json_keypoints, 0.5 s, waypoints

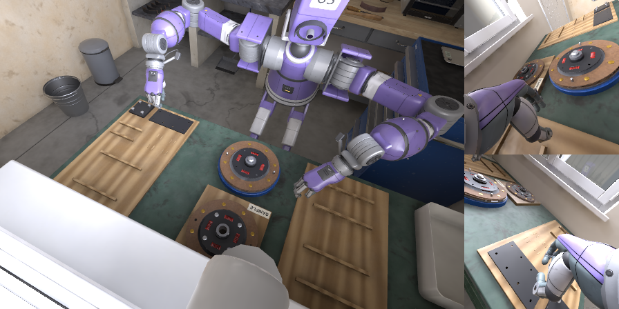R 397 -446 87, 0 1 -100, 95 32 0, 9, tips 17 30 106, 17 65 108, 6 43 74, -10 40 66. L 522 188 72, 0 0 -100, -69 72 0, 43, tips 14 -18 124, 23 -75 126, 6 -76 126, -10 -40 66. Base. Camera 960 51 730, -57 -17 -80, -39 92 7
{"right": {"points": [396.8, -446.4, 206.9, 382.8, -450.3, 86.9, 410.7, -440.8, 86.9], "thumb": [17.1, 29.5, 106.3], "index": [17.5, 64.8, 107.7], "middle": [6.2, 43.2, 74.1], "ring": [-9.9, 40.3, 66.1]}, "left": {"points": [521.6, 187.5, 192.3, 500.0, 210.4, 72.4, 543.4, 165.3, 72.3], "thumb": [14.4, -18.0, 124.3], "index": [23.3, -75.4, 125.6], "middle": [6.3, -75.9, 125.7], "ring": [-10.1, -40.3, 66.0]}, "base": [0.0, 0.0, 0.000]}

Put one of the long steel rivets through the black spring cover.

{"right": {"points": [377.6, -534.2, 168.4, 364.4, -539.7, 48.3, 391.7, -528.4, 48.4], "thumb": [17.2, 29.4, 106.4], "index": [17.0, 64.9, 107.7], "middle": [6.3, 43.7, 74.2], "ring": [-9.9, 40.3, 66.0]}, "left": {"points": [521.7, 187.5, 192.4, 499.8, 210.7, 72.5, 543.6, 165.2, 72.4], "thumb": [14.5, -18.3, 124.3], "index": [23.3, -76.0, 125.6], "ring": [-10.1, -40.3, 66.1]}, "base": [-0.1, 0.0, 0.000]}
